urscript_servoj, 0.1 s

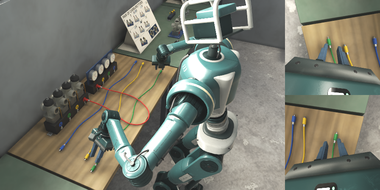R joints 38 69 -54 125 -139 99 -65, 388 -382 57, 22 -43 -87, -91 -41 -3, 30. L joints 36 70 -52 122 -138 98 -69, 394 398 55, 21 43 -88, 91 -42 1, 30. Torso joints 395. Base. Camera -90 992 1023, 31 -71 -64, -91 -40 1
servoj([0.6583, 1.2003, -0.9477, 2.1764, -2.4220, 1.7315, -1.1364]) # right
rq_move(185) # right
servoj([0.6321, 1.2158, -0.9059, 2.1290, -2.4085, 1.7019, -1.2007]) # left
rq_move(185) # left
set_torso([0.395])
set_base([0.000, 0.000, 0.0000])

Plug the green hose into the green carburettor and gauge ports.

servoj([0.6456, 1.1948, -0.9520, 2.1438, -2.4251, 1.7542, -1.0871]) # right
servoj([0.6200, 1.2084, -0.9095, 2.0926, -2.4164, 1.7250, -1.1449]) # left
set_base([0.000, 0.000, -0.0001])
